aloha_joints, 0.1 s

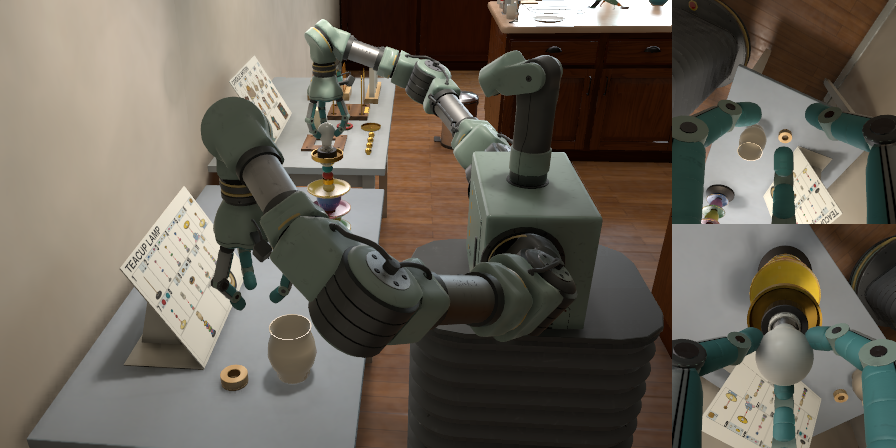R joints 130 67 -112 67 -137 141 16, 441 -584 1135, 0 -1 -100, -30 95 -1, 39, tips 0 -27 146, 25 14 146, -24 14 146. L joints 123 48 -90 98 -120 144 53, 437 273 1199, 0 0 -100, 57 82 0, 41, tips 0 28 146, 25 -15 146, -25 -15 146. Torso joints 354. Base. Camera 228 1015 1704, 11 -88 -47, -99 -11 -3
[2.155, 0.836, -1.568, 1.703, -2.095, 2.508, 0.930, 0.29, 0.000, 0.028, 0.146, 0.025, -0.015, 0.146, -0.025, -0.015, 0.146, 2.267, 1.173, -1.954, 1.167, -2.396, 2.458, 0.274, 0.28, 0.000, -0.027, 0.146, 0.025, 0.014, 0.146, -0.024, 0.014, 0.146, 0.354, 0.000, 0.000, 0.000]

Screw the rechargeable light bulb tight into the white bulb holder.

[2.155, 0.836, -1.568, 1.702, -2.095, 2.508, 0.929, 0.29, 0.000, 0.028, 0.146, 0.025, -0.015, 0.146, -0.025, -0.015, 0.146, 2.239, 1.172, -1.911, 1.160, -2.441, 2.494, 0.865, 0.17, 0.000, -0.007, 0.137, -0.001, 0.000, 0.133, 0.001, -0.002, 0.133, 0.353, 0.000, 0.000, 0.000]
